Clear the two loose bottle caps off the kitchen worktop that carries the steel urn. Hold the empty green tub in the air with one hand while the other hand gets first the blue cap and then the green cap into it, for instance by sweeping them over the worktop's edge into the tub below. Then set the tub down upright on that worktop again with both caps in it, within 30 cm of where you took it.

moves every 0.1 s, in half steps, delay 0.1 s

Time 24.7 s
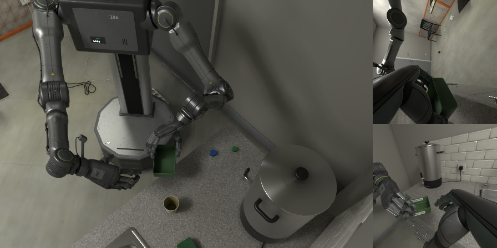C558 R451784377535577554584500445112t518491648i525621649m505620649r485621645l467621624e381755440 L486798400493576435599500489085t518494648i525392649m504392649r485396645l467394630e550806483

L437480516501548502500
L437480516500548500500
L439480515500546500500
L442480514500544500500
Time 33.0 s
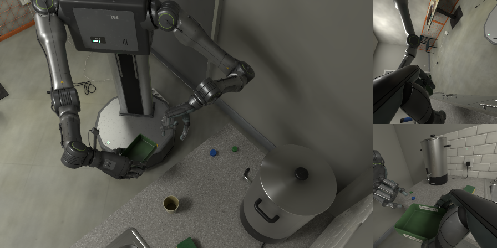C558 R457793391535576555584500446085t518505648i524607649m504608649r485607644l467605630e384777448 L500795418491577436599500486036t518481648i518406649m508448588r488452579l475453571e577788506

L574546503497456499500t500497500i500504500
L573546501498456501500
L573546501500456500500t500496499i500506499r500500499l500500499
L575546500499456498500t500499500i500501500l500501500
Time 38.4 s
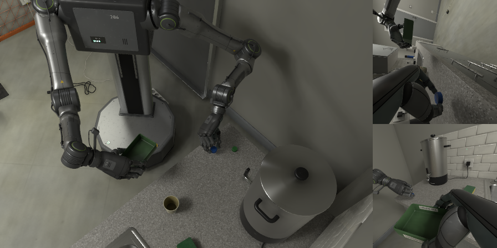C558 R458793391535576555584500446085t517504648i525607649m505608649r485607645l467605630e384777448 L542819417534576444585500552014t518467648i519421649m508448582r488451573l474452566e584784532

L438440491500510500500
L419428487502514499500
L400422485502520499500
L390420483503524501500
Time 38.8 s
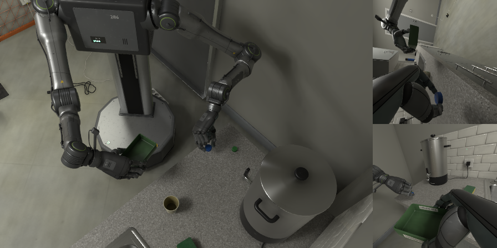C558 R457793391535576555584500446085t517504648i525607649m505608649r485607645l467605630e384777448 L531809414531576443588500547014t518467648i519421649m508448582r488451573l474452566e582786522

Rt501518500m500495500 L384422484504526500500
L381422483504526500500
L381424481504528500500
L381424481503528501500t500495499i500505499m500500499r500499499l501500499
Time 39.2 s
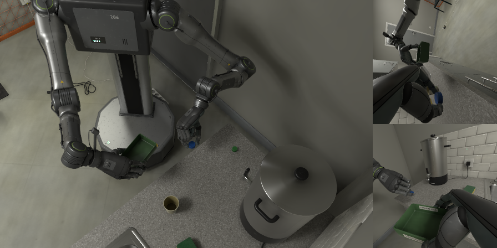C558 R458793391535576555584500446085t518504648i525607649m505607649r485607645l467605630e384777448 L511796411522577440594499534014t518467648i519421649m508448582r488451573l474452566e571793500

L381424481503528501500t500494499m500499498r500499498l501500498
L379428482504526500500t500493499i500506499m500499497r500499498
L378442480504526500500m500499497r500499498l500499498
L378462480504524500500t500496499i500504499
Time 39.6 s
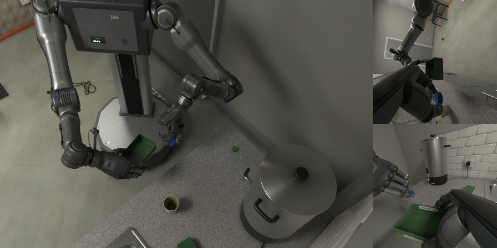C558 R458793391535576555584500446085t518504648i525607649m505607649r485607645l467605630e384777448 L491784406512578439598499518014t518466648i518421649m508447579r488450571l475452564e551798476

L385492481503520501500m500500501l501500500
L398516484503516501500i501504499r500501501l501501501
L422534490m500501502
L446540494500506500500t500497499i500503499r500500501
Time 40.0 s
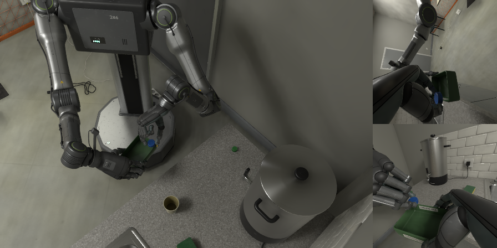C558 R457793391535576555584500446085t518504648i525607649m505607649r485607645l467605630e384777448 L471784403505580440600499506014t518466648i518421649m508447579r488451571l475452564e527806466

L471536500t500499500i500501500m500500499r500499500
L487528501t500501500i499500500r500499499l500499499
L496516502i500499500
Lt500501500
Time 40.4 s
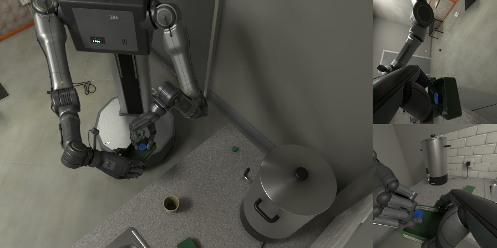C558 R458793391535576555584500446085t518504648i525607649m505607649r485607645l467605630e384777448 L467790402504580439600499504016t517468648i517420649m508447579r488450570l474451564e521812468

Lt500501500i500499500
L497498504t500503500i500497500
L497498504t500504500i500496500
Li500498500m500501504r500502503l500501502
